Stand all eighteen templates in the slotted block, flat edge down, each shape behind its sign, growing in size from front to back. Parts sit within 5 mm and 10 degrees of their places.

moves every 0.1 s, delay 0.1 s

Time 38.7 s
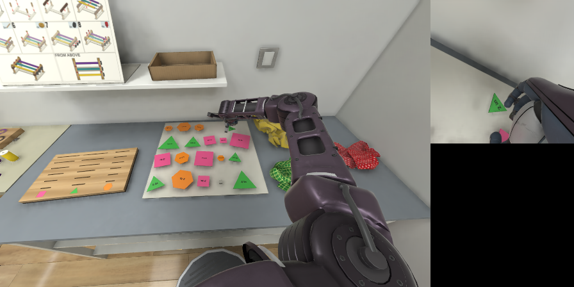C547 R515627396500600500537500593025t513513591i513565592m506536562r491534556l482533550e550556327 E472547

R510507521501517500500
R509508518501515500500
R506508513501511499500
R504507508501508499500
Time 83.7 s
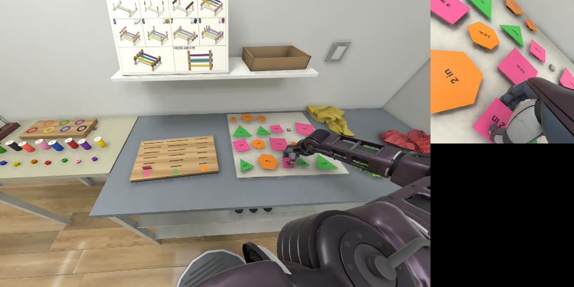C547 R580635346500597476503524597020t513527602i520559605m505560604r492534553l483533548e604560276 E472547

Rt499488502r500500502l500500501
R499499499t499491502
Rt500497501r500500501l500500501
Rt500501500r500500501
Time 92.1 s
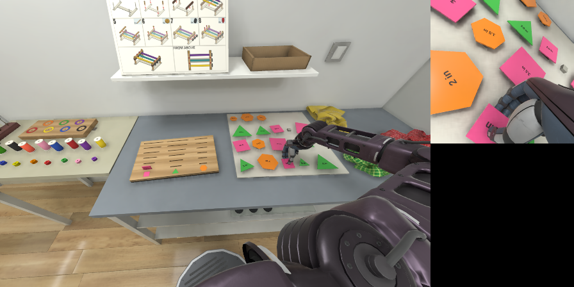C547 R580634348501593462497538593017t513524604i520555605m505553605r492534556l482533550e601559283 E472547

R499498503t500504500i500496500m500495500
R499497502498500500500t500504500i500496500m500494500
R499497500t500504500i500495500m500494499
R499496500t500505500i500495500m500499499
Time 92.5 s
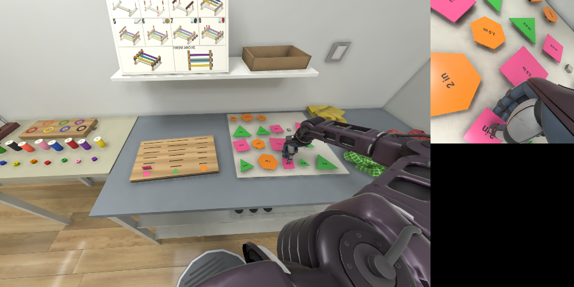C547 R580634349501590457497543590008t513528605i520550605m505548606r492534556l482533550e599558288 E472547

R499497500t499500500i500495500m500500499
R499495498t500499500i500495500
R499490492t500503499i500499500m500499500
R499484488t501509498i499498499m500496499r500500499l500500499
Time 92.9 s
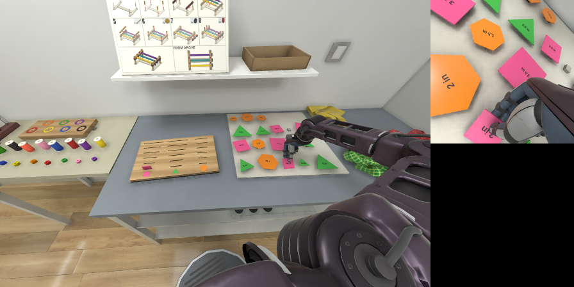C547 R580632349501590457497543590005t512529605i520545606m505547605r492534556l482533550e600558287 E472547

R500479490t501514496i499496498m500494498r500500497l500500498
R500479495t501514495i499495497m499494497
R499487499i499494497l501500498
Rm499494497r500500498l501501498
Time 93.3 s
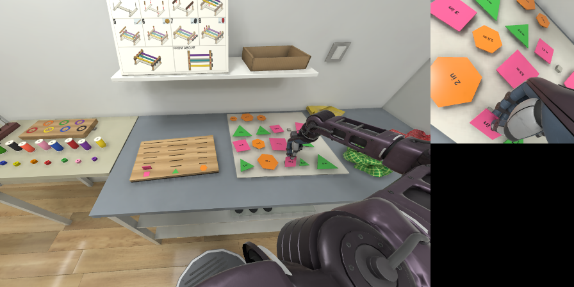C547 R580625346501590457497543590000t513534604i520545605m505545605r492534553l482533548e602559282 E472547

R499499500t501511496i499493498r500500498
Rr500500498l500500498
Rt501510497i499495499m500495498r500500498l500500498
R493499500t501508497i499496498m500496498r500500498
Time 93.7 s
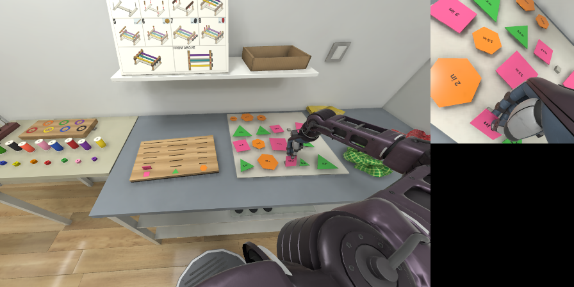C547 R580624346501590457497543590000t513534604i520544605m505545605r492533551l483533546e602559282 E472547

R484497500501500499500t501507498i499497499r500500498l500500498
R470496501501499499500t500506498m500497499r500501498l500501499
R459496501501499499500t500505498i499498499
R448497501502499500500i499497498m500498499
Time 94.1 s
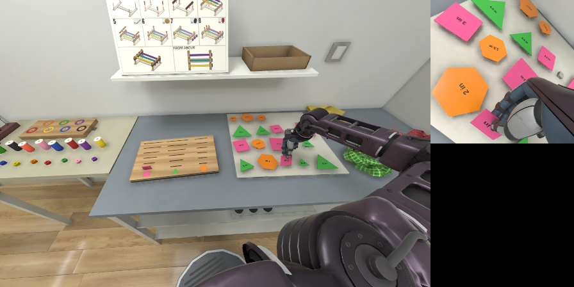C547 R572623346502591458497542590000t513533604i520545605m505545605r492534548l482534544e601558283 E472547

R442498501502499500500t500504499i499497499r499501501
R439499501502498500500l500500501
R438499501502498499500i499498499
R437499501503499499500r500500501
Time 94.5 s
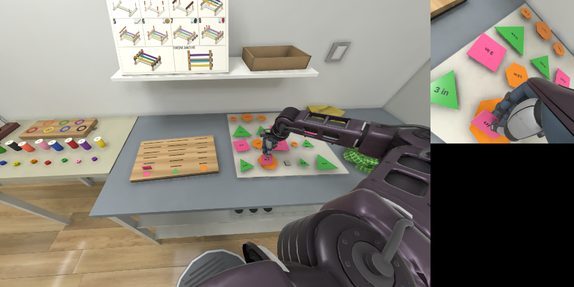C547 R550623347503592460495540591000t513533604i520545605m505545605r491535549l482534544e596557293 E472547

R438499501502499500500i500498499e470494538
R438499500502499500500r500500501l500499501
R439499501502498500500
R438500500503498500500
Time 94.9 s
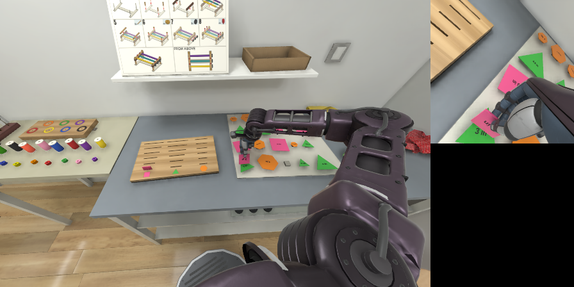C547 R526623347505593463494537593000t513533605i520545605m505545605r492535550l482534545e585555308 E472547

R439499501503499500500
R438499500502499499500
R439499501502499499500
R439499500503498500500
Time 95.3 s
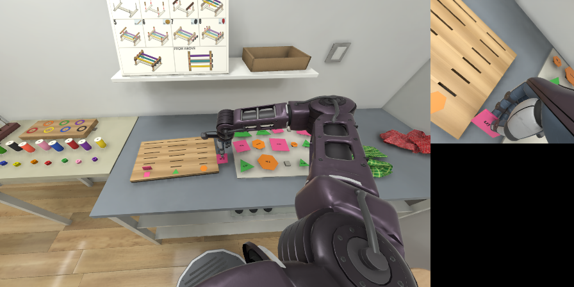C547 R501623347507594466493535594000t513533605i520545605m505545605r491535550l482533546e566555321 E472547

R440499500503498500500
R439499501503499500500
R439499501502499500500
R438499500503498500500
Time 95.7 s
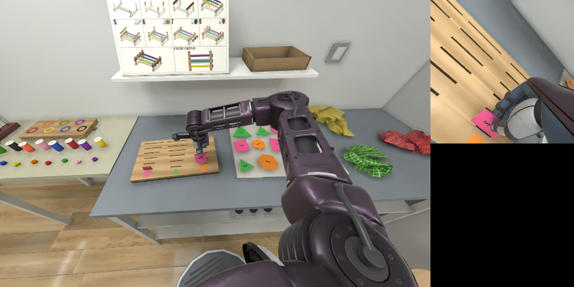C547 R477623348508595469491531594000t513533605i520545605m505545605r491535550l482533546e544556329 E472547

R439499500503498500500
R439499500503499500500
R439499500503499500500
R439499500503498500500
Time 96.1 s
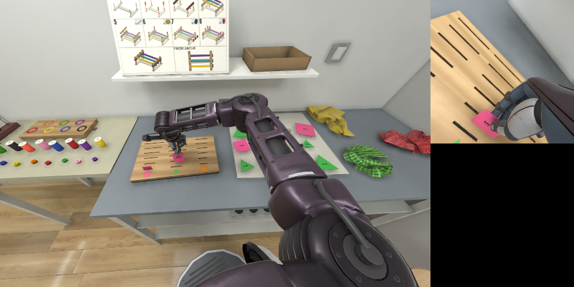C547 R453623349509596472489529595000t513533605i520545605m505545605r491535550l482533546e521558329 E472547

R440499500503498500500
R444500501503499500500e436488473
R450501501503499500500e441498470
R462500502e457510473
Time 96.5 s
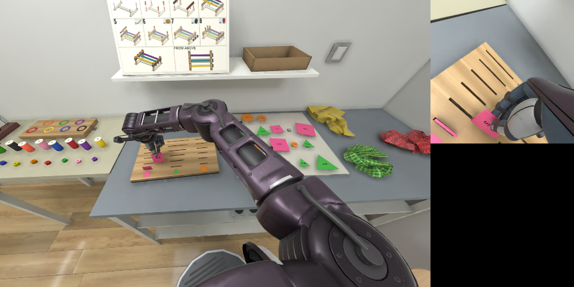C547 R430623349511596475487526596000t513533605i520545605m505545605r491535550l482533546e496558321 E472547

R476504499501499500500e473519479
R488503500e485512487
hold
hold
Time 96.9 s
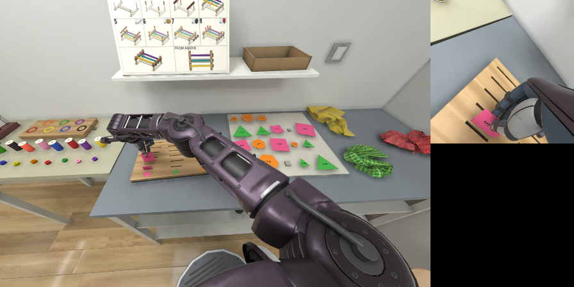C547 R421624349511597477486525596000t513533605i520545605m505545605r491535550l482533546e483562312 E472547

hold
hold
hold
R500499498496502499500
R500500497492503498500
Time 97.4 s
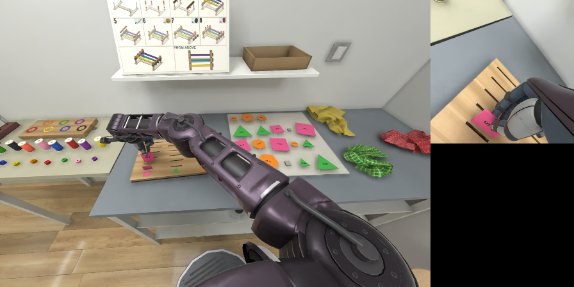C547 R421624349511597477486524596000t513533605i520545605m505545605r491535550l482533546e483562312 E472547

R500501497
R500502498
R500502500
R500503500
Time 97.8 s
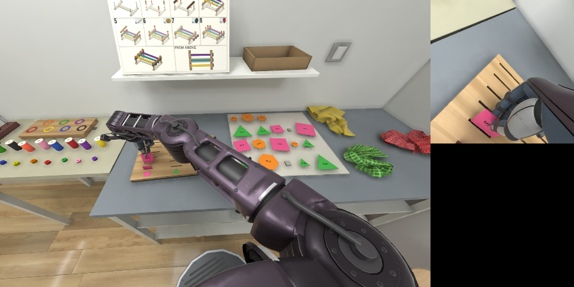C547 R421624349512595470489532594000t513533605i520545605m505545605r491535550l482533546e479563309 E472547

R499502496506500501500
R498500492513500501500
R500499490516500502500
R502501489516500503500e516497513
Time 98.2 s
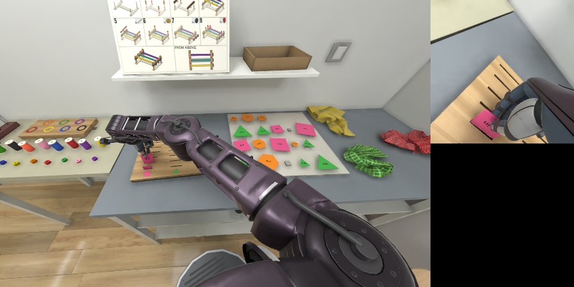C547 R421625348511597477489524597000t513533605i520545605m505545605r491535550l482533546e482563311 E472547

R504503490516501507500e519498514
R505505491515501509500
R505505494509500509500
R504504496503500506500
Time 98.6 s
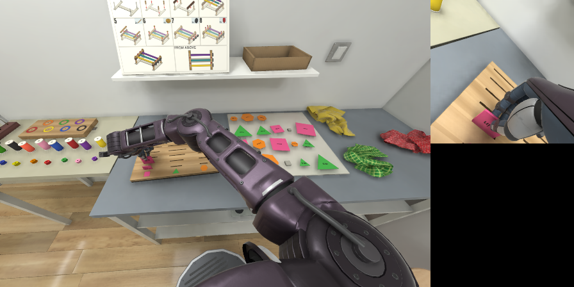C547 R422626345503600499489501599000t513533605i520545605m505545605r491535550l482533546e488561316 E472547

R502503498
hold
hold
hold
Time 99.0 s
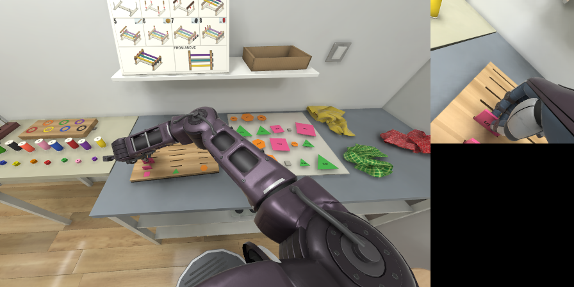C547 R422628345497600502489498599000t513533605i520545605m505545605r491535550l482533546e491562318 E472547

hold
R500499499
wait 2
Rt500502499i500499500m500499500
R500499499t500501500i500499500m500499500
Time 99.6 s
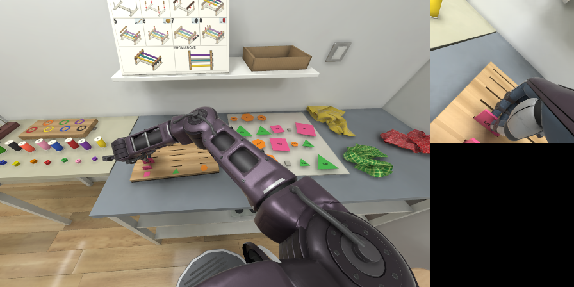C547 R423628344498600502489498599000t513533605i520545605m505545605r491535550l482533546e491562318 E472547

Rt500498500i500502500m500502500
Rt500496500i500504500m500504500
Rt500495500i500505500m500505500
Ri500504500m500504500r500500501l500500501
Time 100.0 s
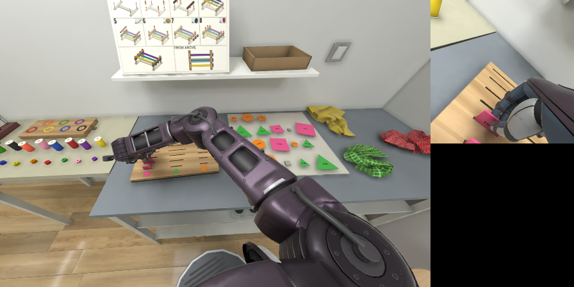C547 R423627344498600502489498599003t512531605i520547605m505547605r491535550l482533546e491562318 E472547

Ri500503500m500503500r500499502l501499502
Rr500499504l501499503
R500499498l501500503
Rl500500501
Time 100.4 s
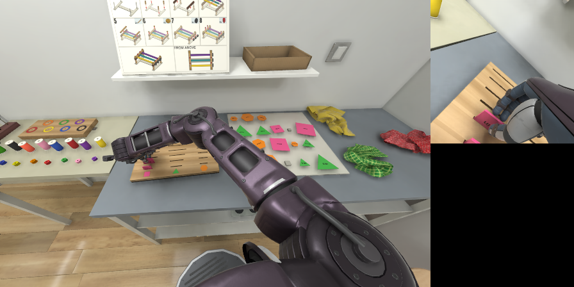C547 R423627344498600502489498599012t512527605i520551605m505551605r492534552l482533548e491562318 E472547

R500497499r500500502l500500501
R500496499l500500501
R500493499t500497500i500503500m500503500
R500489499
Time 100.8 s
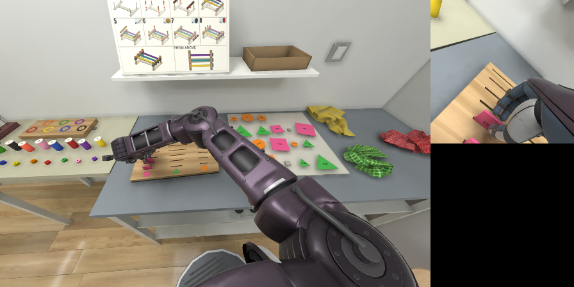C547 R423627344498600502489498599012t512527605i520551605m505552605r492534555l482533549e491561318 E472547

R500486499
R500486499e501488501
R500489499e500487502
hold
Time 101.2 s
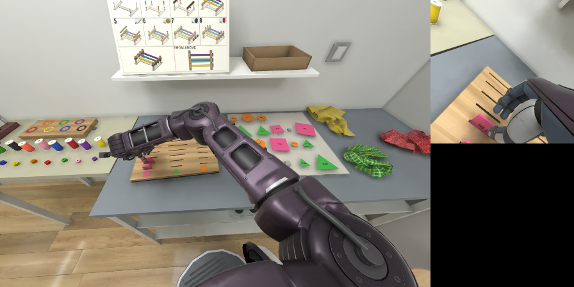C547 R423622344497600502489498599018t512524605i520554605m505555605r492534556l482533550e492558319 E472547

R500498499
hold
hold
B498496496
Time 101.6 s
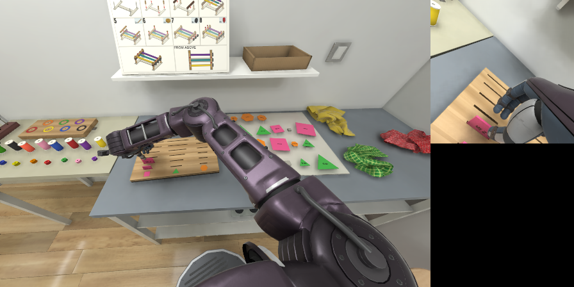C547 R423621344498600502489498599018t512524605i520554605m505555605r492534556l482533550e491556319 E472547

B494484486
B488469473
B483458463
B481454460
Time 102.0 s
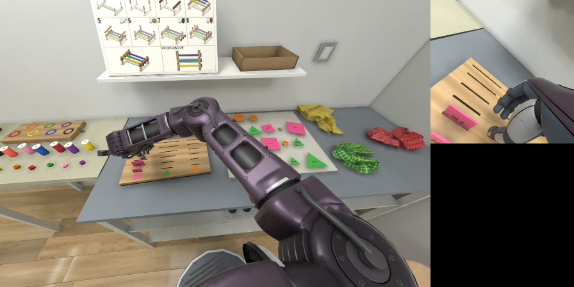C547 R424621344498600502489498599018t512524605i520554605m505555605r492534556l482533550e490556319 E472547

R501499499500500501500 B482458463
B487471474
B494487487
B497489490
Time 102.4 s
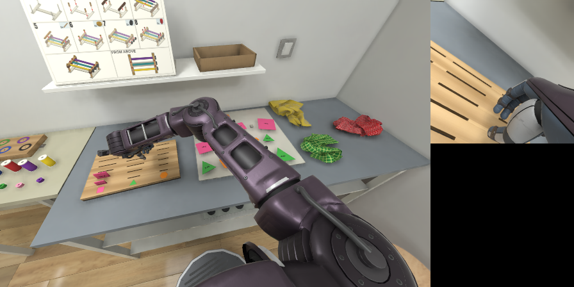C547 R421620344496600501489498599018t512524605i520554605m505555605r492534556l482533550e488556318 E472547

B496479482
B491463469
B488454461
B488453461
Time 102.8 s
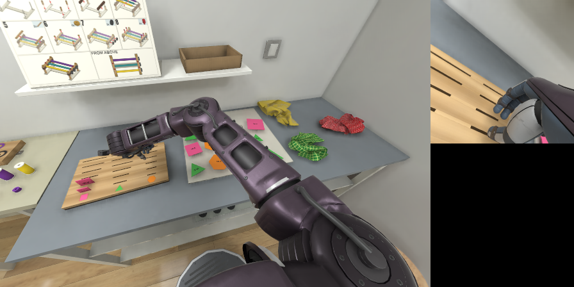C547 R424621344497600502489498599018t512524605i520554605m505555605r492534556l482533550e490556318 E472547

B490460467
B494475479
B497488490
B499487489
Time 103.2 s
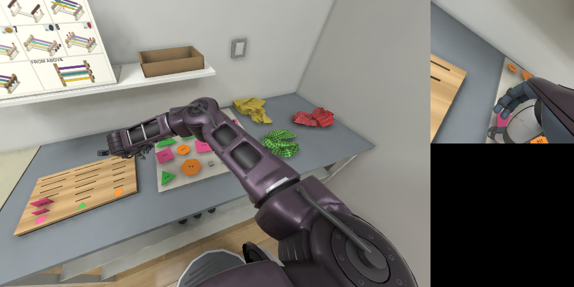C547 R421620344496600501489498599018t512524605i520554605m505555605r492534556l482533550e489556318 E472547

B498474478
B496459465
B495452459
B495454462
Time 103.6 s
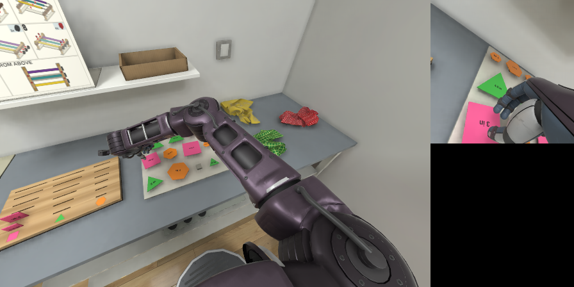C547 R423621345497600502489498599018t512524605i520554605m505555605r492534556l482533550e489556318 E472547

B496464470
B498480483
hold
hold
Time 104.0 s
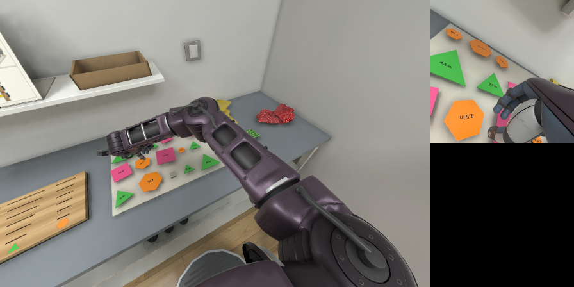C547 R421620344496600501489498599018t512524605i520554605m505555605r492534556l482533550e489556318 E472547

hold
hold
hold
hold
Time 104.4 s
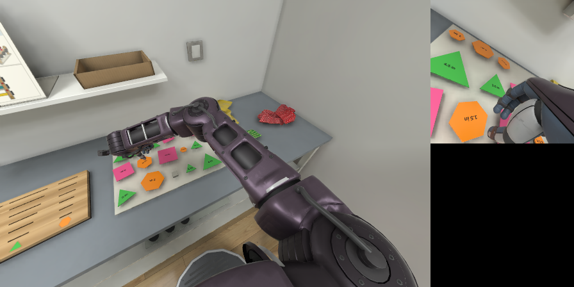C547 R423621344497600502489498599018t512524605i520554605m505555605r492534556l482533550e492556319 E472547

hold
R500500499
R506500499498499500500
R513501498496497499500
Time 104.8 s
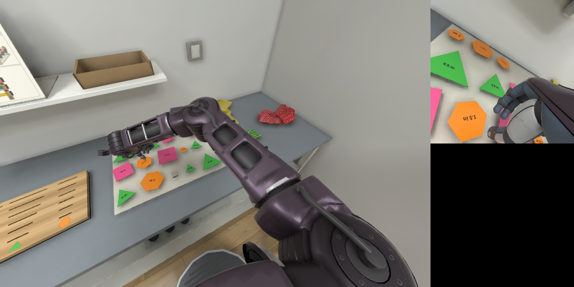C547 R423621344497600501489498599018t512524605i520554605m505555605r492534556l482533550e492556319 E472547

R522501498493494498500
R529502498490492498500
R537503498487491497500
R540504498486490496500
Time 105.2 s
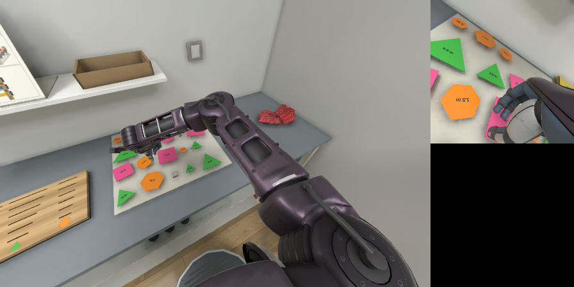C547 R432622344500600490481509598018t512524605i520554605m505555605r492534556l482533550e500554323 E472547

R542505498486489495500
R542507497486489495500
R542508497485490494500
R540510497486490494500
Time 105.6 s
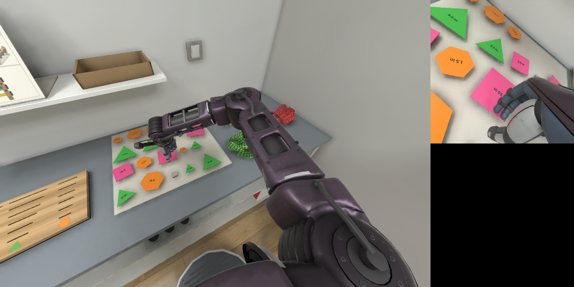C547 R449624343509596472468529590018t512524605i520554605m505555605r492534556l482533550e516554328 E472547

R536511497488491494500
R531513497490492495500
R523511498492494496500
R515509499495496497500
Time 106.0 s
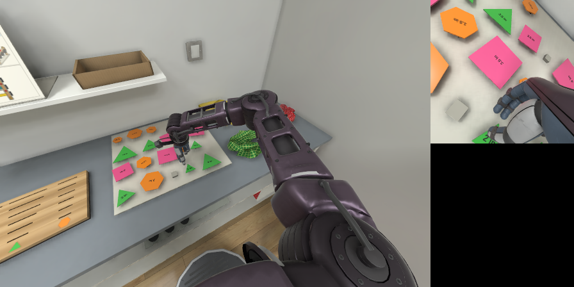C547 R463629342520589459461545580018t512524605i520554605m505555605r492534556l482533550e527556330 E472547

R507505499498498498500
hold
R500500499
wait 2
R500505500
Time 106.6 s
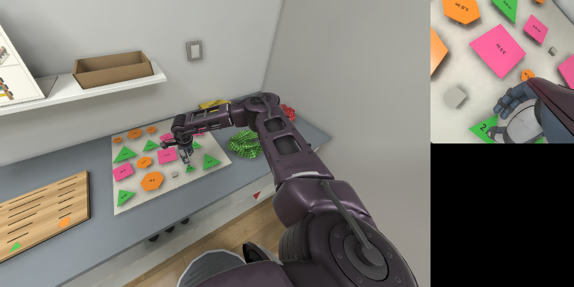C547 R467631341523587457460549577018t512524605i520554605m505555605r492534556l482533550e529558330 E472547

R501509500500499499500
R501511500
R500509499500500500500
R501506497
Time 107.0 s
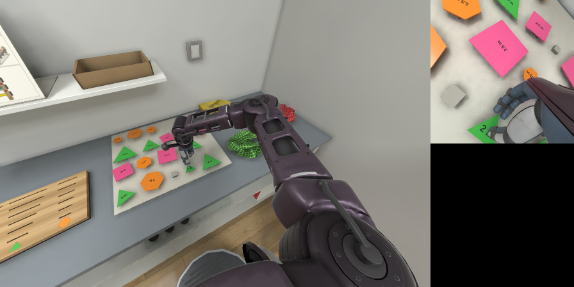C547 R467633342524587457459549577018t512524605i520554605m505555605r492534556l482533550e528559330 E472547

R502502495
R503501493
R503501493t500507499i500496500m500496500
R502501494
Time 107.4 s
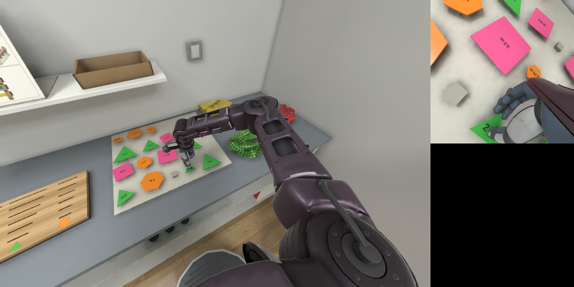C547 R467635341523587457459549577017t512524605i520553605m505554605r492534556l482533550e529560330 E472547

R502501495t500506500m500496501
R501500496t500499500i500496500m500495500
R501500497i500496500m500495500
R500499498i500496500m500494499
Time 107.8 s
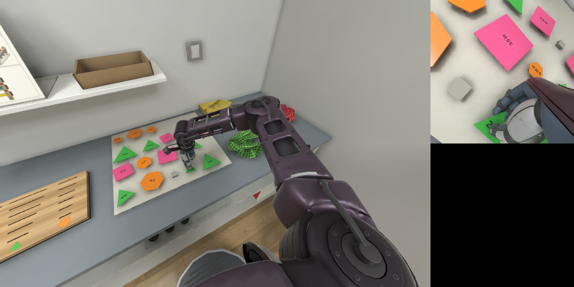C547 R468635339523587457459549577009t512528605i520550605m505550606r492534556l482533550e530560330 E472547

R499497499i500497500m500499500
R499493499t501507498i499498499m500497498r500500499
R500490498t501509498i499498499m500496498r500500498l500500498
R501489497t501508498i499498499r500500497
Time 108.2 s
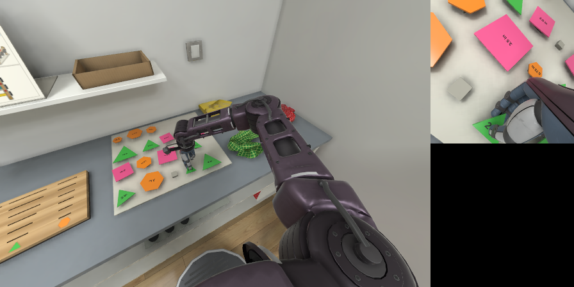C547 R468634339523587457459549577007t512527604i520546605m505547606r492534556l482533550e531559329 E472547

R502488496t501505499
R501483497t500505499i499497499m500497499r500500498l501500498
R500480498t500507498i499496498r500500498
R499486498t500508497i499495498m500496498r500500498l501501498
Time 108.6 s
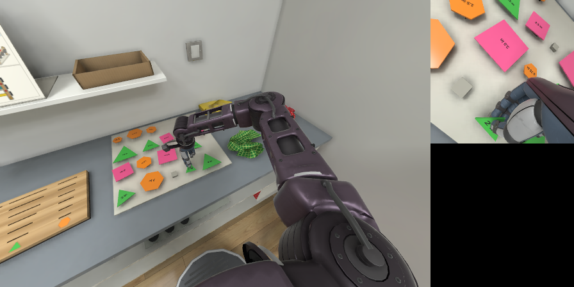C547 R469629338523587457459549577000t513532603i520546605m505544605r492534553l482533548e532557330 E472547

R499494498t501509497i499495498m499495498r500500498l500500498
Rt501510496m499495497r500500498l500500498
Rt501511496i499494498m499494497r500500498l500500498
Rm500495497r500501498
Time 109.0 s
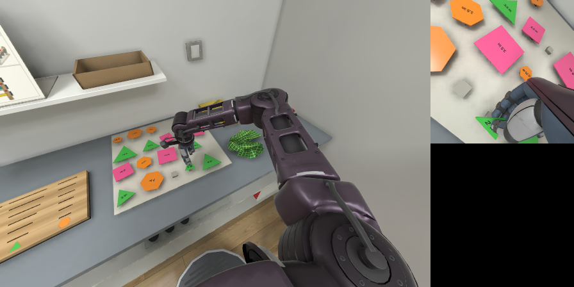C547 R469626338523587457459549577000t513533603i519545604m505544604r492534550l482533545e533555330 E472547

Rl500501499 B502504505
B506513519
B511525536
Rr500501499l500501499 B514532547
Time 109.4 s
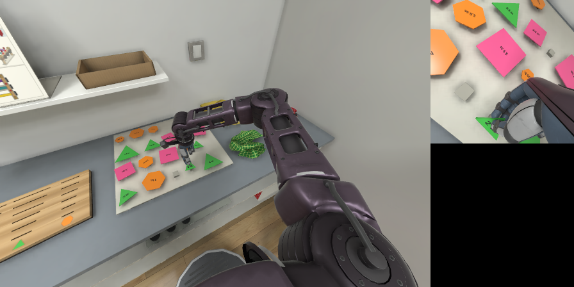C547 R468626338523587457459549577000t513533603i519544604m505544604r492535548l482534544e531555330 E472547

B514532546
B510523533
B505511516
B506509515
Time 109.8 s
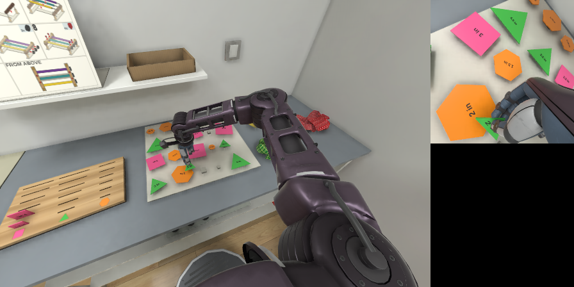C547 R470626338524587457460550577000t513533603i519544604m505544604r492535548l482535543e535555329 E472547

B512518529
B518528544
B519531548
B516524538
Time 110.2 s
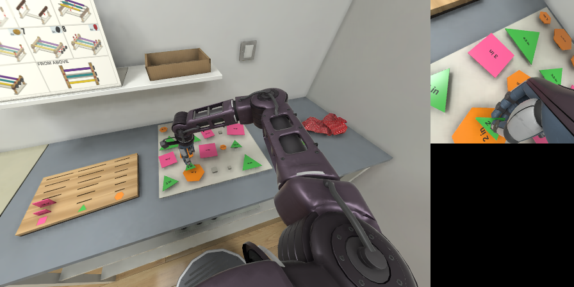C547 R468626338522587457459549577000t513533603i519544604m505544604r492535548l482535543e530555330 E472547

B508513520
B506508514
R506498499 B511514525
B520523542
